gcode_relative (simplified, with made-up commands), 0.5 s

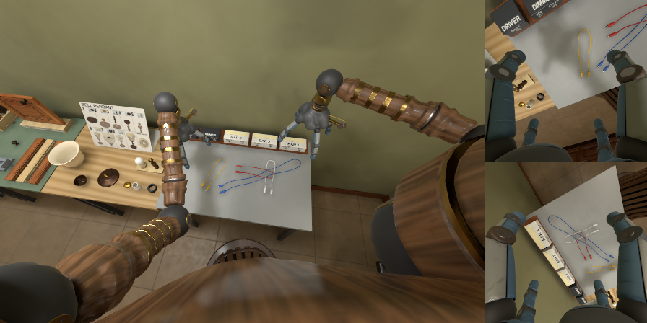R 561 -384 373, 0 1 -100, 0 100 1, 195, tips 0 -110 179, 109 0 179, 0 109 179, -109 0 179. L 657 161 289, 0 1 -100, 0 -100 -1, 195, tips 0 110 179, 110 0 179, 0 -110 179, -110 0 179. Base. Camera 100 -22 1086, 47 -8 -88, -18 -98 0

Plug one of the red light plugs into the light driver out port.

T1 G91 G1 X0.6 Y3.9 Z0.9 A-0.2 B0.0 C0.0 S195.4
T2 G91 G1 X0.3 Y3.7 Z-1.3 A-0.2 B0.0 C0.0 S195.4
M100 (base) 14.0 102.5 0.0
